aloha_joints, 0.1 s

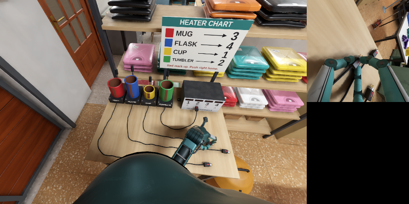R joints 49 0 113 1 -74 105, 284 -369 23, -22 -67 -71, -93 -6 35, 18, tips 0 -19 152, 13 7 151, -17 10 152. Torso joints 707. Base. Camera 103 -13 733, 59 -10 -80, -17 -99 0
[0.857, -0.002, 1.979, 0.015, -1.283, 1.839, 0.12, 0.000, -0.019, 0.152, 0.013, 0.007, 0.151, -0.017, 0.010, 0.152, 0.707, 0.000, 0.000, 0.000]

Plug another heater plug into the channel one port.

[0.857, -0.002, 1.979, 0.015, -1.283, 1.839, 0.02, 0.000, 0.006, 0.137, -0.015, -0.009, 0.129, 0.014, -0.008, 0.129, 0.707, 0.000, 0.000, 0.000]
